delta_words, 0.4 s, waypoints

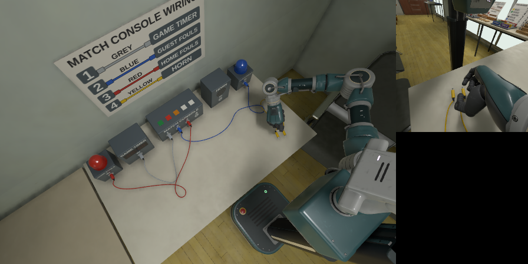R 392 963 426, 51 85 -11, -21 0 -98, 12, tips 17 28 106, 18 66 107, 6 44 74, -10 40 66, -21 39 60. Base. Camera 1042, -4 92 38, 100 4 0

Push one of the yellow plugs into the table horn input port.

R right 13 down 5 away 15 tipnear 1 cw 28 tipright 2 open 1t499500499i500500500m500500500r500500500l500500500 B500500500
